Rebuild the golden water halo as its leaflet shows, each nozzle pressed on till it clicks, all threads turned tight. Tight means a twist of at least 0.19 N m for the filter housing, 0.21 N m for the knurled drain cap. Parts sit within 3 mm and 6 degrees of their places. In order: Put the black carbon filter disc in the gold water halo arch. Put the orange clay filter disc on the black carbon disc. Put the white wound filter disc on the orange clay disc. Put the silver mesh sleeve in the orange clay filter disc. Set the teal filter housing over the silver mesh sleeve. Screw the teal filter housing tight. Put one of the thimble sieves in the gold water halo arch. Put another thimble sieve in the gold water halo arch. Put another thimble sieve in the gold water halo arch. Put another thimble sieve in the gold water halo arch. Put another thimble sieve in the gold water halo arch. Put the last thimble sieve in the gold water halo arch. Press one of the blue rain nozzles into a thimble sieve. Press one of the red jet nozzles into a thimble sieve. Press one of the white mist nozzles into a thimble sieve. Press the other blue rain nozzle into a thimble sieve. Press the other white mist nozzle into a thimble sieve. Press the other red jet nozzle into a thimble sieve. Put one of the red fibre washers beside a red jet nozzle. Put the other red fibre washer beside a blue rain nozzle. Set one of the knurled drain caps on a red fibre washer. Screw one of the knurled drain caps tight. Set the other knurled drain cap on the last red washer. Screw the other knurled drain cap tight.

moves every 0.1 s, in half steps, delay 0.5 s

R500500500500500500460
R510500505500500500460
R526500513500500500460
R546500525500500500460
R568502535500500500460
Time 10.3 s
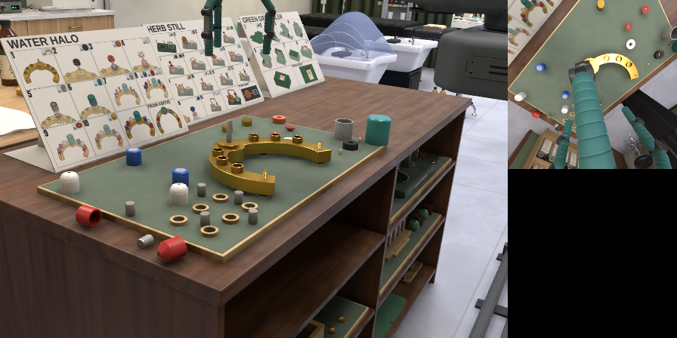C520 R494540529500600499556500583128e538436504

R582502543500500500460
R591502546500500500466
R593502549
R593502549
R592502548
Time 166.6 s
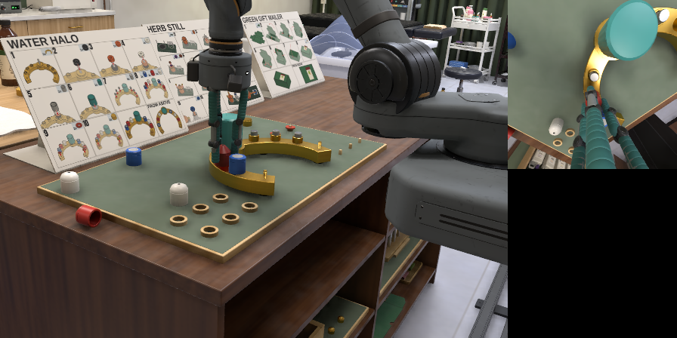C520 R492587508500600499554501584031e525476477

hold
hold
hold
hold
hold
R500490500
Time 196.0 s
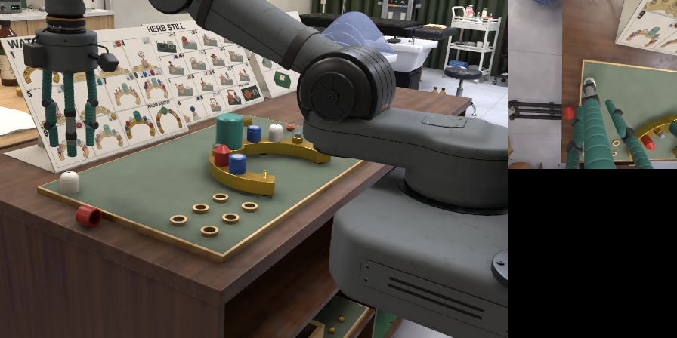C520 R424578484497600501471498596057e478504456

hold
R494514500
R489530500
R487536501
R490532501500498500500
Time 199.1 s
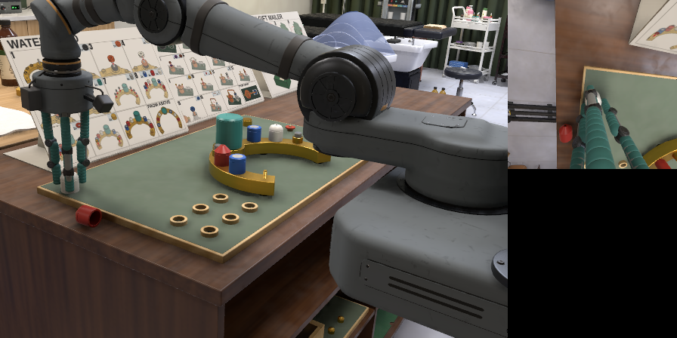C520 R421596485499600500470499595032e475515458

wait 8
R500482500
R504462502500502500500
R525460512500510503500e520446495
R547470521501518504500e533420494
R566476529501526504500
R580478538503532506500
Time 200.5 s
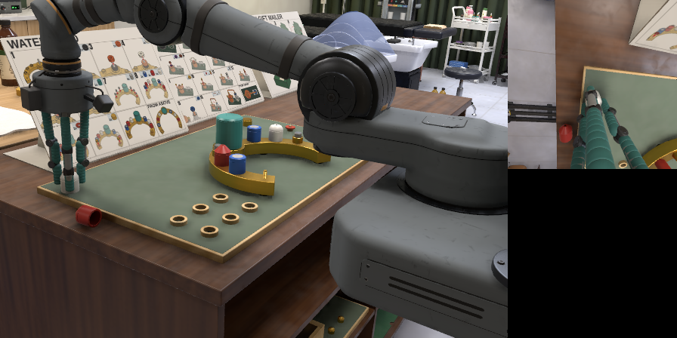C520 R421596485499600500470499595031e475515458

R591480544503536506500
R596478544501536504500
R596480544501536504500
R594480544503538506500
R594480544504538504500
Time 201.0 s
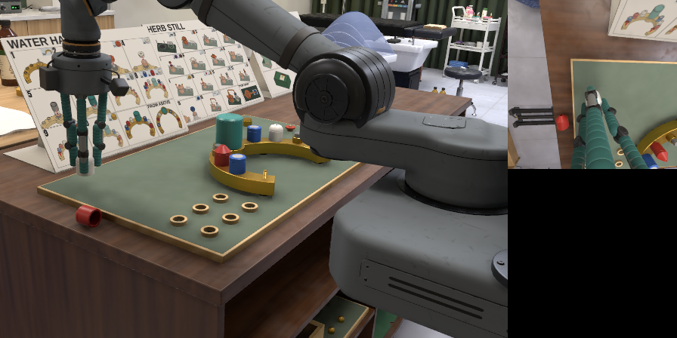C520 R428588488496600501479498598031e482500457

R594480544503536503500
R595480545501536504500
R595480545503538506500
R591482544503536506500
R585486541503534506500
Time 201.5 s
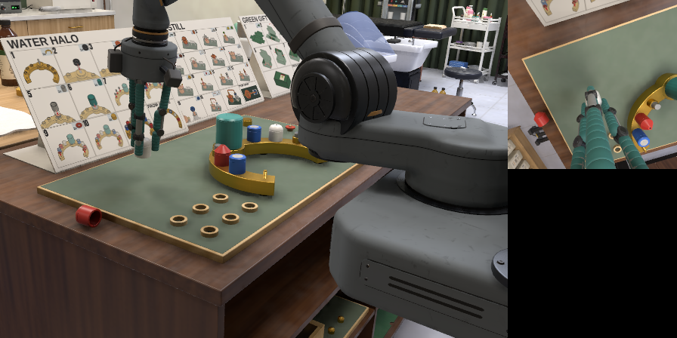C520 R453582501490599506514495599031e500483457

R566498532501526504500
R533520518501514501500
R508530506
R500524500
R499512499
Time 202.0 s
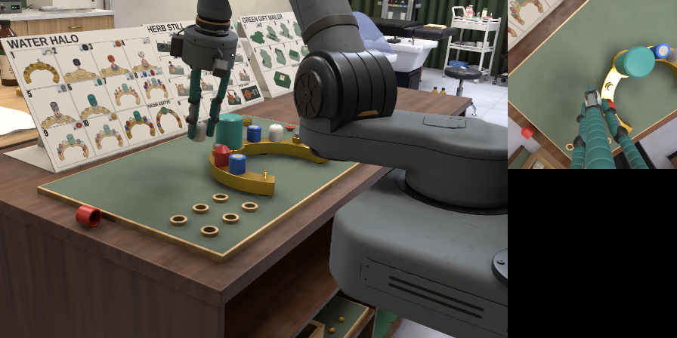C520 R481576514487598514551495586031e515475458

hold
hold
hold
R499506501
R497512503
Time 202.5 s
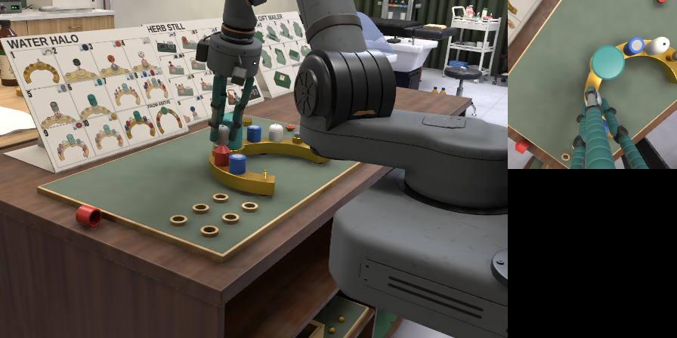C520 R490580519487598516562495579031e519476460

R497514503500500503500
R497512500
R501510499
R500506500
R497504503
R496502504
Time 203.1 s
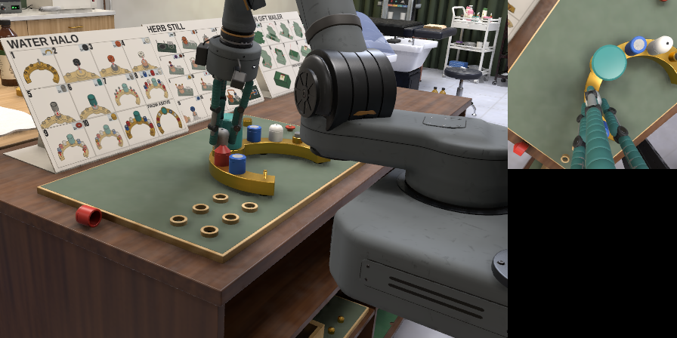C520 R490582519487598516562495579031e518476461

R497500506
R496502504499500499500
R497504503493500493500
R496504504486500488500
R496506504481500485500
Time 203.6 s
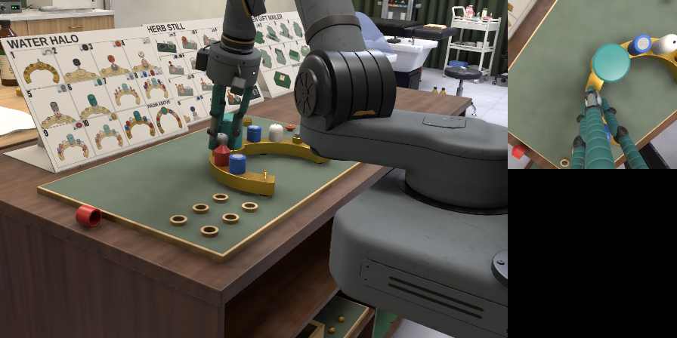C520 R489584519486598516562496579031e518477462

R496506504478500485500
R497506503486500491500
hold
hold
R499508499499500499500
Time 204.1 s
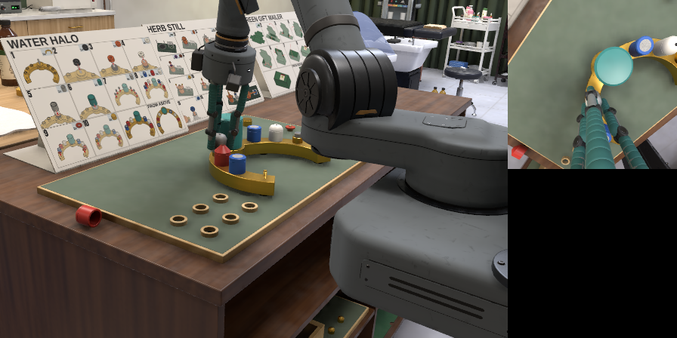C520 R489585520491599511562497579031e516480466

R499512499496500496500
R499518499
R500518497
R501520499
R500522500
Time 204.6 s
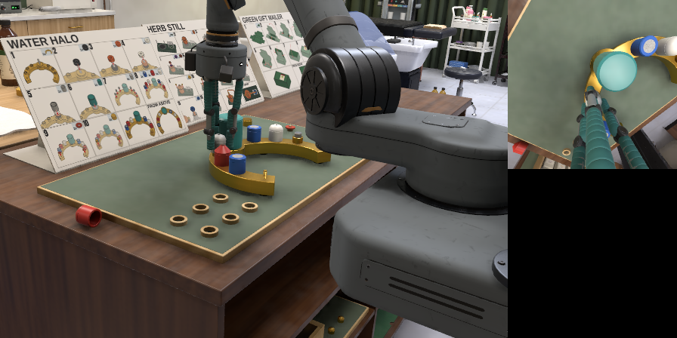C520 R488585521498600501561500579031e513485473

hold
R500512500
R500508500
R500504500
R500500500
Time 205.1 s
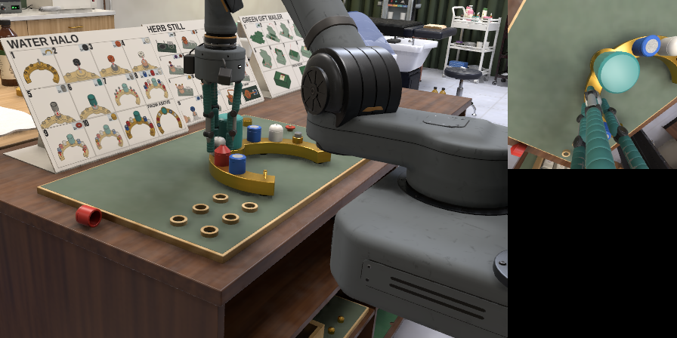C520 R488587521500600500561500579031e512486474

R500498500
hold
hold
R501498499499500501510
hold
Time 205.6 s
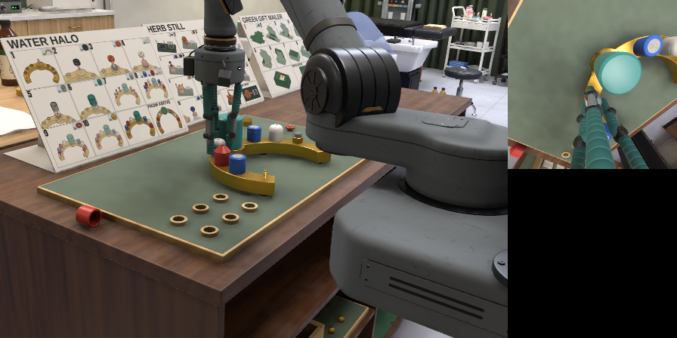C520 R488588521500600499561500579031e512486474

hold
hold
hold
hold
R500490500
R500474500
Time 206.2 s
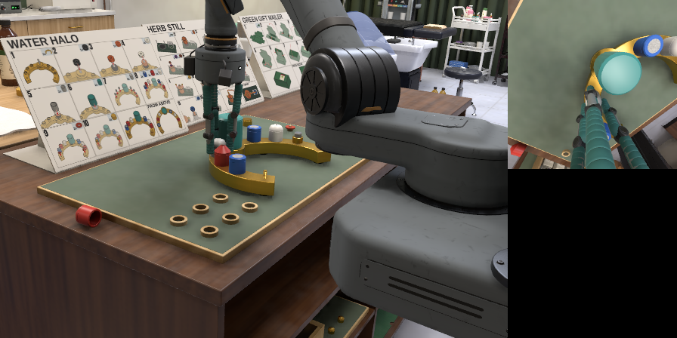C520 R488587520500600499561501579036e513486475

R500458500
R500450500
R492452491500506500523
R477460475501516499500
R464478459503524500500
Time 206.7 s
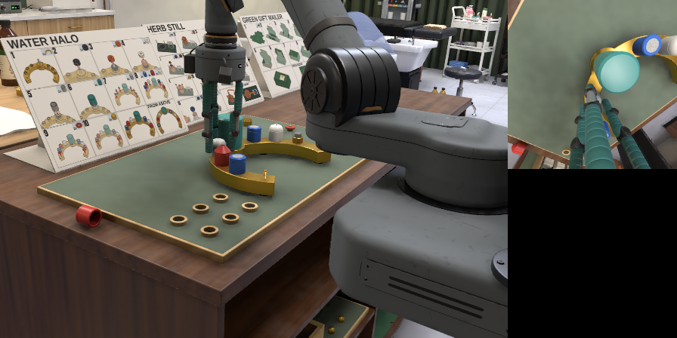C520 R488586520500600498561502579041e513486474

R455500449503530500500
R452514446503536500500
R451518445503536500500e465504451
R451516445504536502500
R449514443506536500500
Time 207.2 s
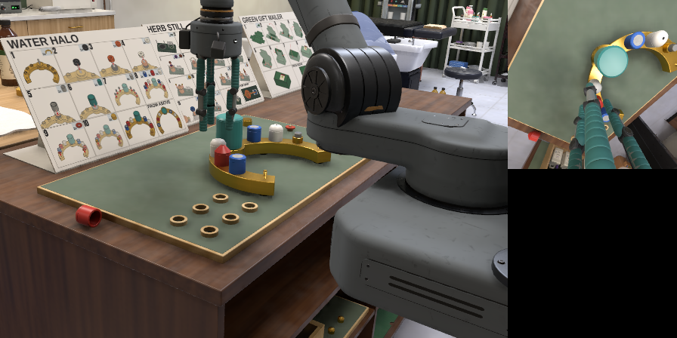C520 R485574517500600500567501574050e514481470

R452516446504536499500
R452516446503536500500
R451516445504536502500
R451516445504534502500
R451516445504534502500
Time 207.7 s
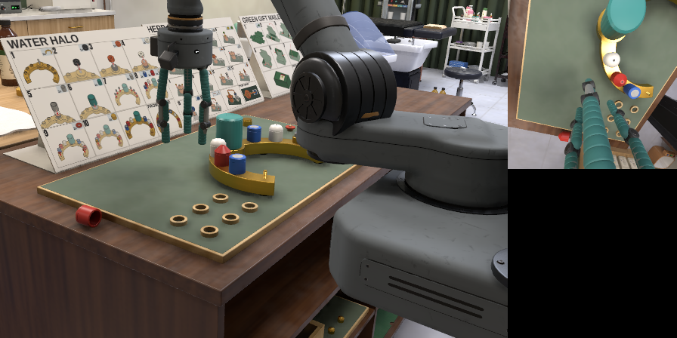C520 R472577502500600503588499547064e506480457

R449516446504536502500
R451514445504536502500
R452516443503536500500
R451516445504536502500
R452516446504536502500
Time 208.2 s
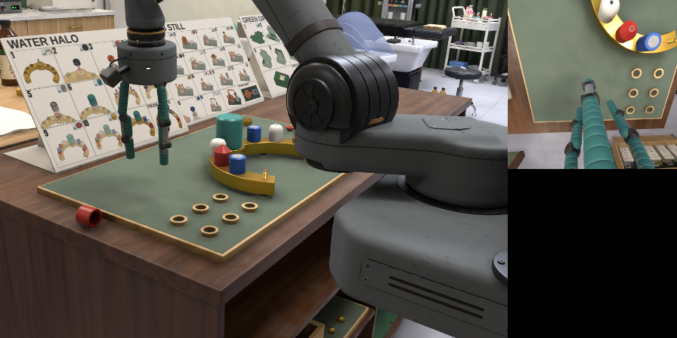C520 R458582487502600507599497515064e497482446

R452514446503534503500
R453514448503532503500
R462514456503528500500
R471510467503522500500
R481506480501514501500
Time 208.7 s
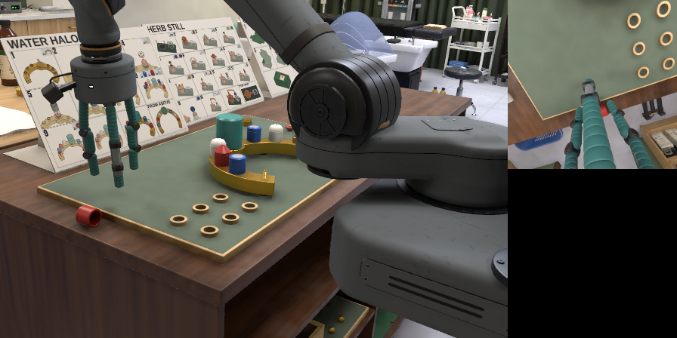C520 R445586472504599510598498480064e487487436

R489502488501508501500
R493502496
hold
hold
hold
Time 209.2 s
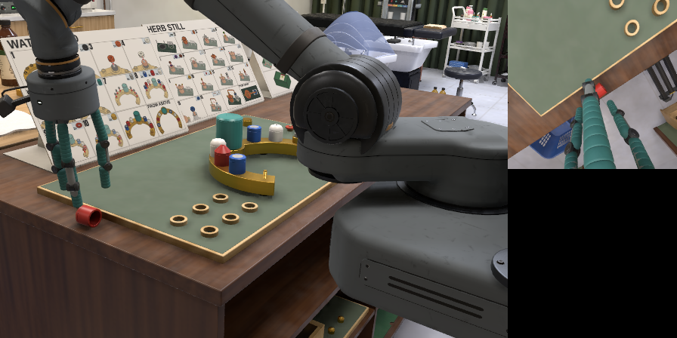C520 R435589460507599511589499455064e479493428

R504512502
R507524502
R504530502
R501530501
R501528501
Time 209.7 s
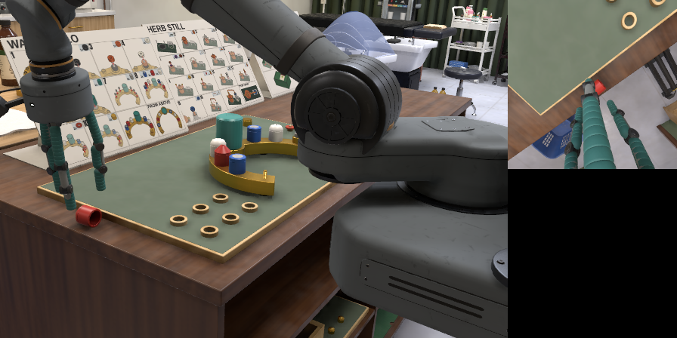C520 R433590459507599511588499453064e478494427

R500522500
R500510500
R500502500
hold
R500500500500500500472
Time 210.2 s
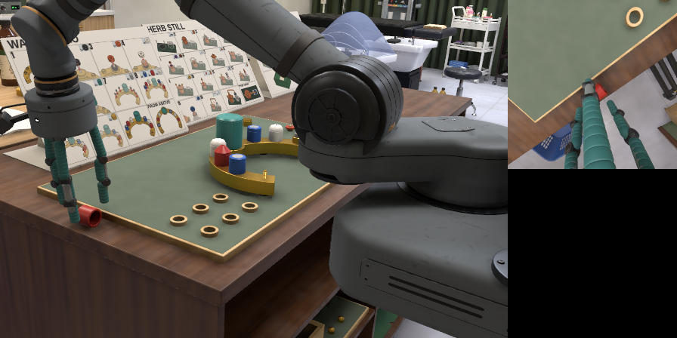C520 R434597459507599511588499453064e477496428

hold
hold
hold
hold
hold
hold
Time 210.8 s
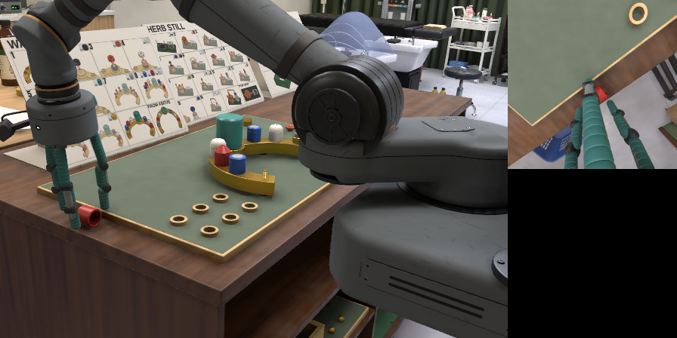C520 R434599459507599511588499453064e477498428

hold
R500482500
R504462504500498503500
R528456521498490510500
R553460538498484518500
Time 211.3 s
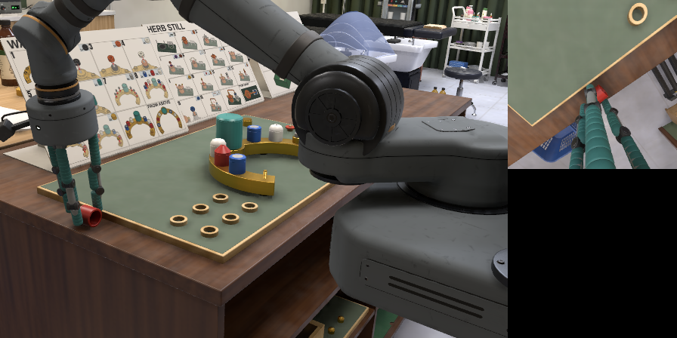C520 R435599459507599511588499453038e477498428

R571464552498478524500
R579468557496476525500
R580470559496476525500
R580470559496474525500e584464534
R582470558496474525500e578476539
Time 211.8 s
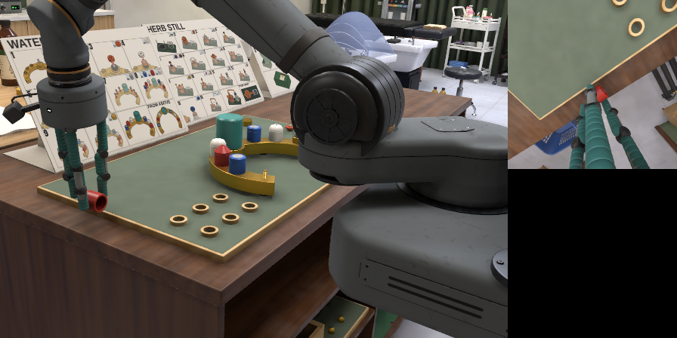C520 R438592462501599511591504458038e481492428

R582470558495474527500e574484549
R580470559495474527500
R578470559496472525500
R579470557496472525500
R579470557496474528500
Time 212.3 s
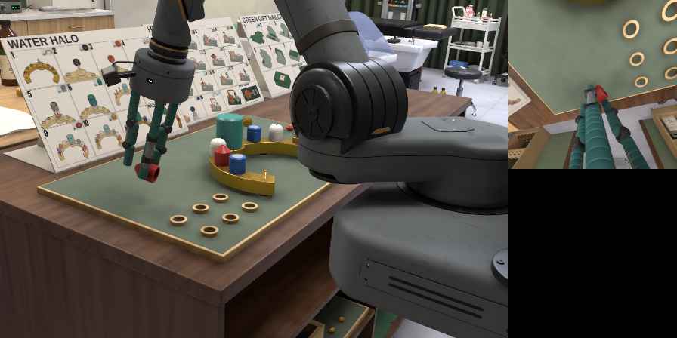C520 R460582478473596506594527478038e505476435

R580470559496474528500
R582470558495472527500
R580470556495472527500
R580470556494474528500
R582472558495474530500
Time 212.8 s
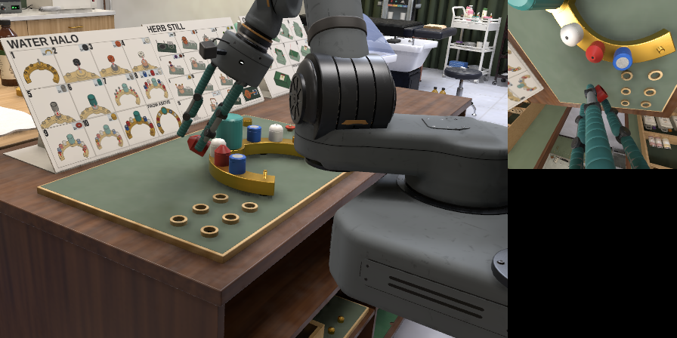C520 R482574494450586494586550499038e525474450

R580482556496474528500
R569518547497476523500
R553556535495482518500
R526586519497490511500
R508600506
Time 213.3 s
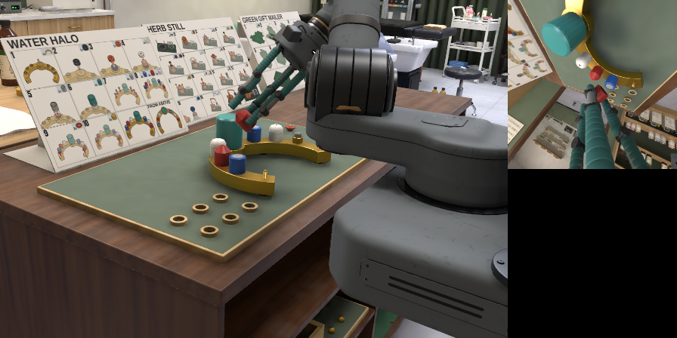C520 R504565510432570477568572516038e544481475

R499590499
R499570499
R501546499
R501526499
R499510499
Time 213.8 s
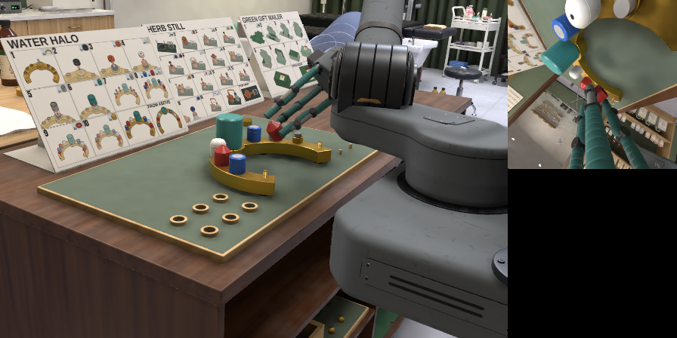C520 R518576520426556464551583524038e562498499

hold
hold
hold
R494506500
R490510501
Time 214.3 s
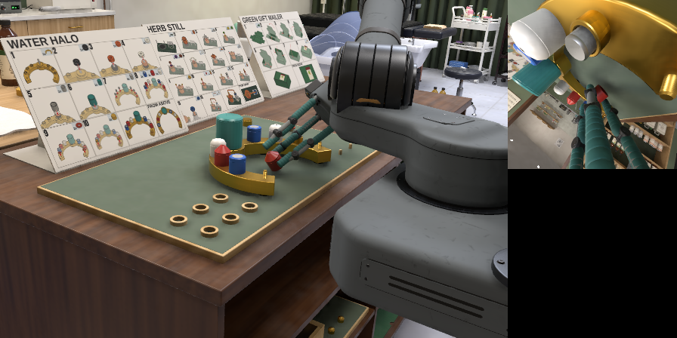C520 R518590520426557464552582524038e563509503

R494508503
R503506503499500501500
R507508504
R507508504
R506510503
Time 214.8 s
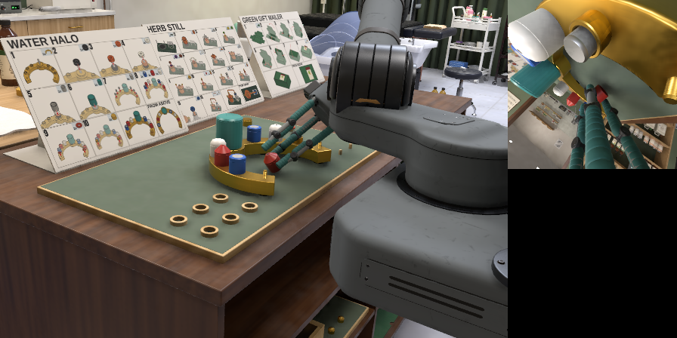C520 R517591520426557464552582524038e562509503

R506510503
R507508502
R504506502501500499514
hold
hold
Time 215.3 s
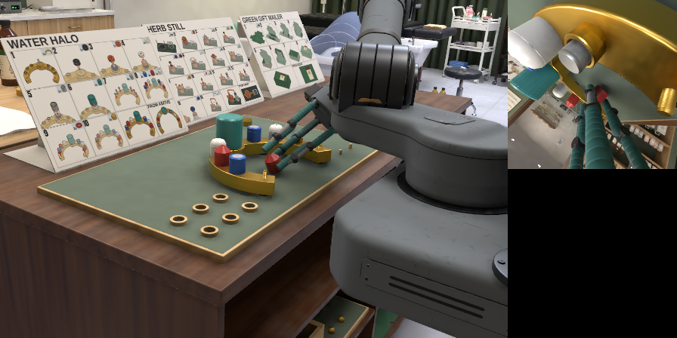C520 R518592521425556464551583523038e563511505

hold
hold
hold
hold
R500500500503498494500
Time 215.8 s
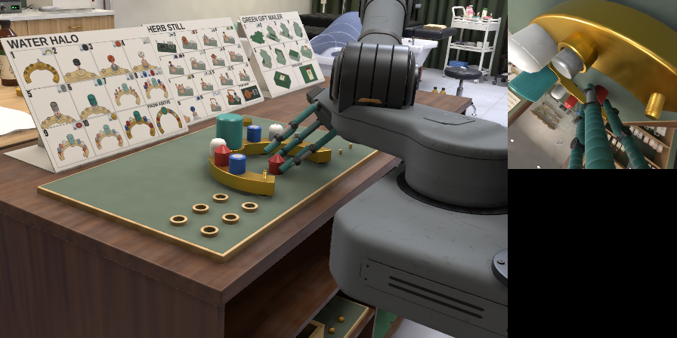C520 R519593521426556464551583523045e564512505

R500500500505498487500
R499500499508500482500e471472472
R499500499511500476500
R497500497514500471500
R499500499515500469500
R499500499515500469500
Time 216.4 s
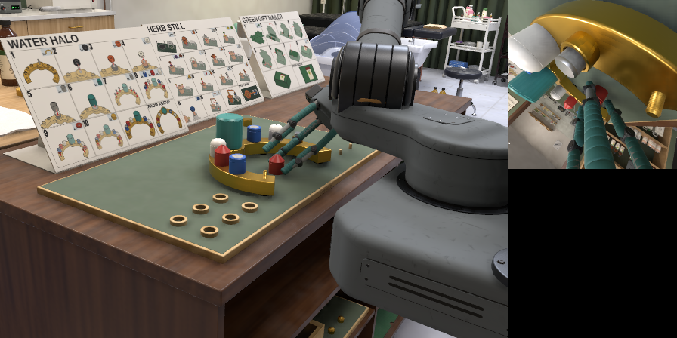C520 R519593521428559465554581525053e563511504

R499500499514498468500
R497500500514498468500
R499500501516500468500
R499502499516500468500
R499502499514500468500
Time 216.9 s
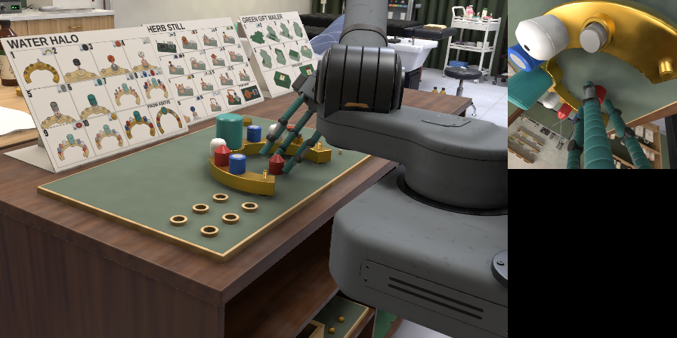C520 R519593521442577472570564532053e553501495

R497502500514500468500
R499504501515498469500
R500502500514498471500
R499502499511500476500
R497502500509500483500
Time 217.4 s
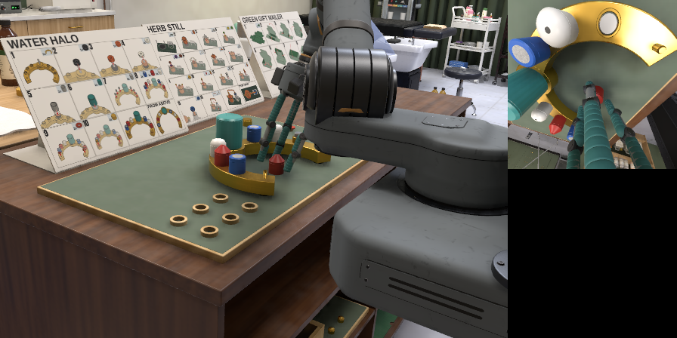C520 R518594520471595485586533540053e540491483

R500502500506500489500
R500500500
hold
hold
hold
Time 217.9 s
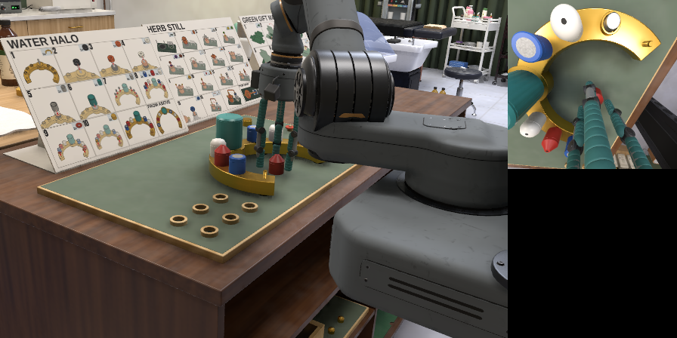C520 R518595521494600496590507543053e528488474

R504504502500500500504
R508506503500500500473
R508504503
R503502500
hold
hold
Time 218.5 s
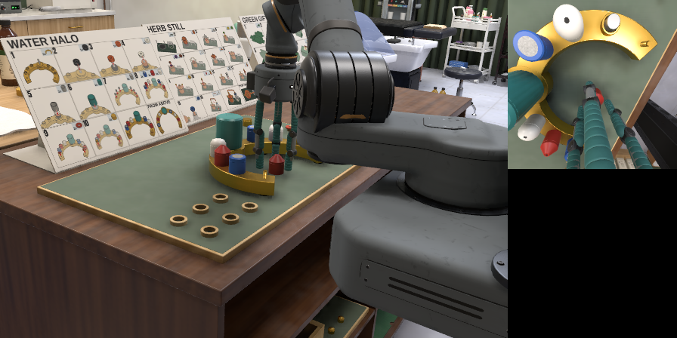C520 R518595521499600499590501543053e526488473

hold
hold
R500500500500500500493
R500500500500500500504
hold
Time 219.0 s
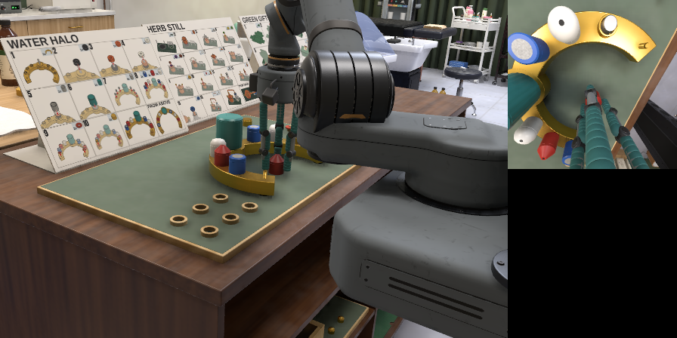C520 R519596521499600499590501543032e526488473

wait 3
R500482500
R503462506
R516450529507500502500
R531450556514500503500
R540450578517500506500
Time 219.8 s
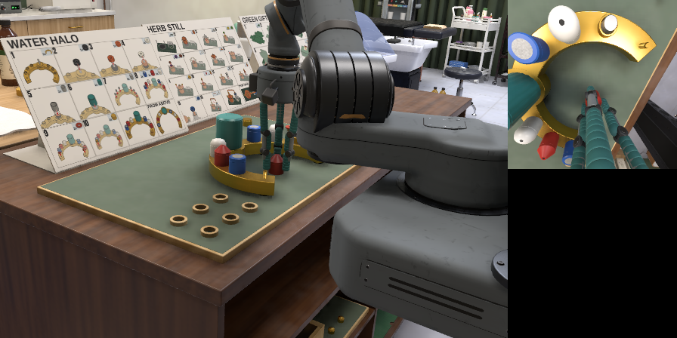C520 R519596521499600499590501543031e526488473

R543452586518500508500
R541458582520500506500
R538466572518500505500
R523490547513500505500
R511516523507500502500
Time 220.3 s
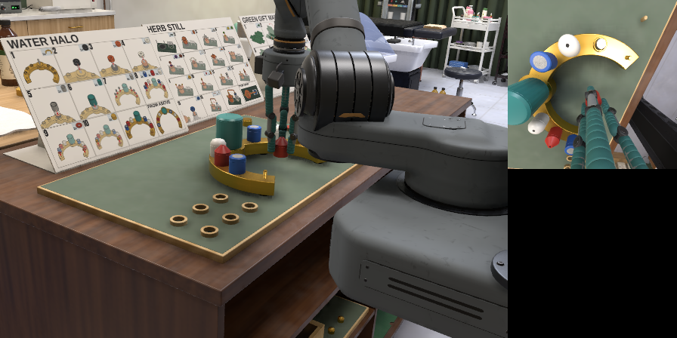C520 R522586527498600504590500543031e529484472

R504522507
R500514500
hold
hold
R499502499
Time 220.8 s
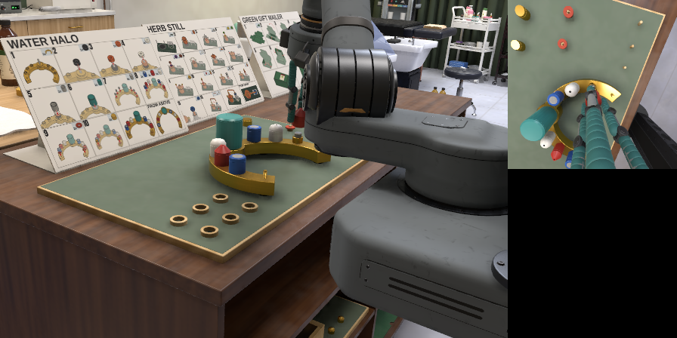C520 R532577547492598519590499543031e537484477

hold
R500502500
R500508503
R500514503
R499514501e497512503
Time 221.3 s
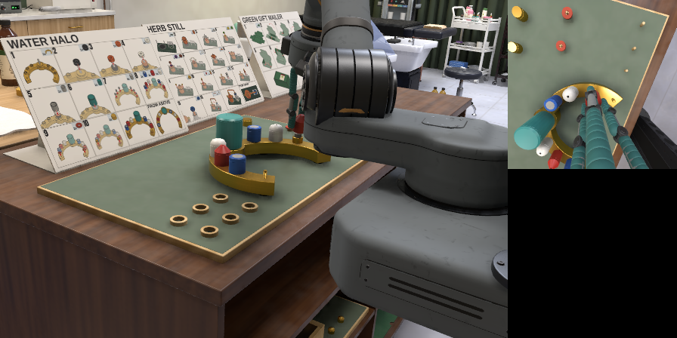C520 R533580548493598520590498543031e537485478

R499512501e497510500
R500510500e499508501
R500506503
R498502504
R498502504
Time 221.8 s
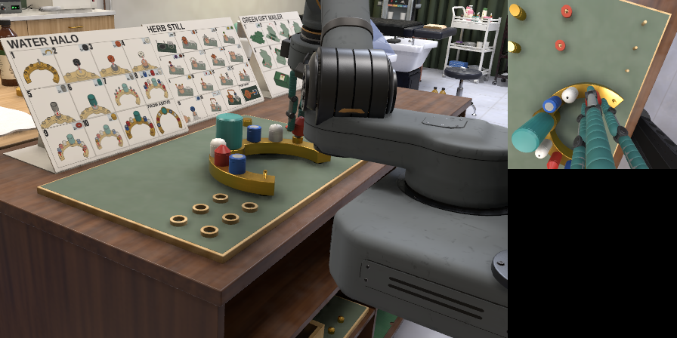C520 R533582548493598520590498543031e537486479

R498502504
R498502504499500501500
R497502506490500498500
R498504507482500495500
R497508508476498492500
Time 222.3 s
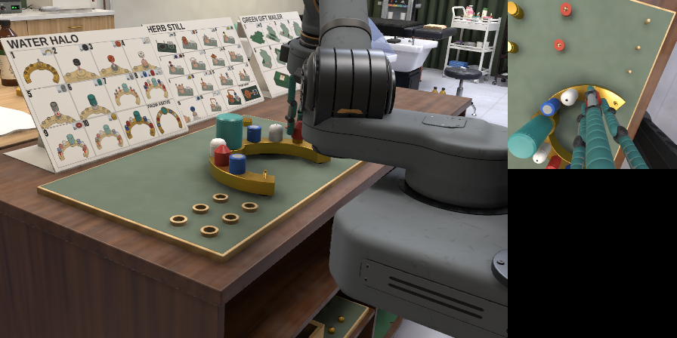C520 R532584549493598520590498543031e537488479

R497508506476498492500
R498506504487500495500
hold
hold
R499508501497500500500
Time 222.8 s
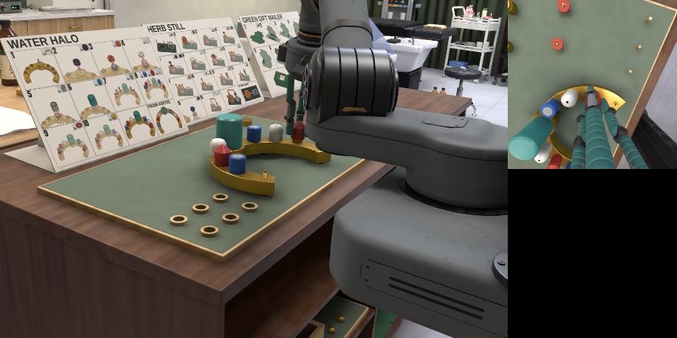C520 R532585549495599512590499543031e537491485

R499512501494500500500
R499518501496500498500
R500518500
R500520500
R500522500
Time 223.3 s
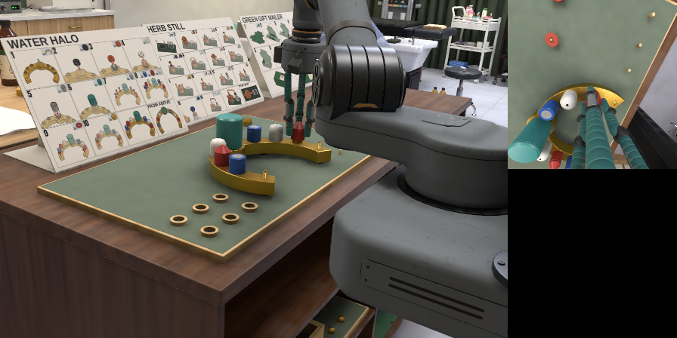C520 R532585550499600501590501543031e537495492

hold
hold
R500508500
R500504500
R500500500
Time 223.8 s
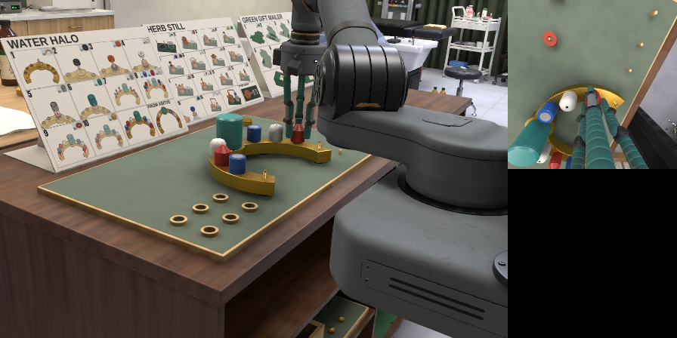C520 R532587550500600499590501543031e537497494

R500498500
hold
hold
R500498500500500500511
hold
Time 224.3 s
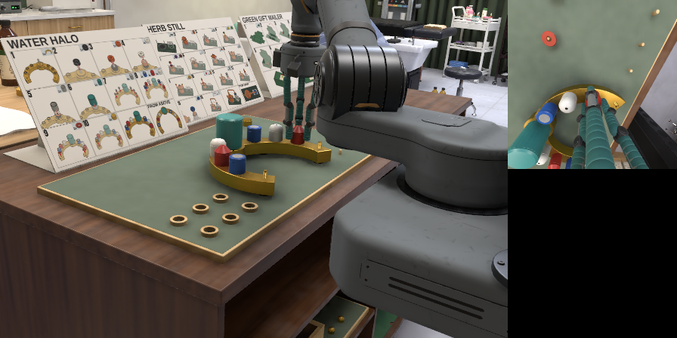C520 R532588550500600499590501543031e537497494

hold
hold
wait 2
R500492500
R500474500
R500458500
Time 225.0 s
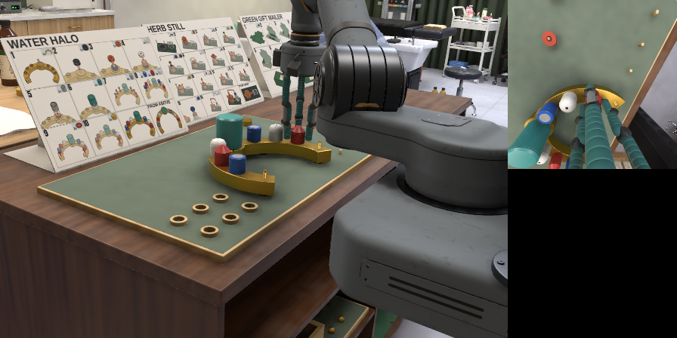C520 R532587550500600499590501543041e537497494

R500450500
R481456507500500500509
R451470521
R428484532
R421494536
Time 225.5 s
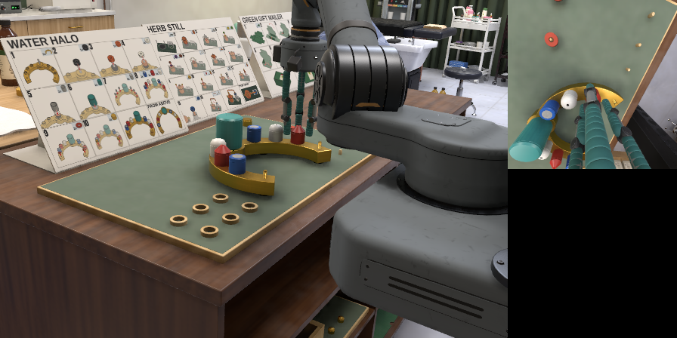C520 R532583550500600499590501543042e537496494

R431500532
R448502524
R468500516
R486500508
R497500503500500503500
